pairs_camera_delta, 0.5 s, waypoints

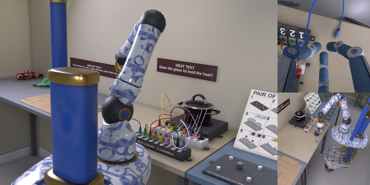R -85 82 1430, -6 97 23, -55 -22 80, 13, tips 0 -14 146, 12 7 146, -12 7 147. Base. Camera 590, 4 -97 -24

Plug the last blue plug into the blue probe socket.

position x=-53 y=+61 z=+46 rotation rx=+3.4 ry=-43.9 rz=-10.1 grip=+1 thumb thumb_x=+0 thumb_y=+0 thumb_z=+0 index index_x=+0 index_y=+0 index_z=+0 middle middle_x=+0 middle_y=-1 middle_z=+0 | base forward=+0 left=+0 turn_left=+0.0
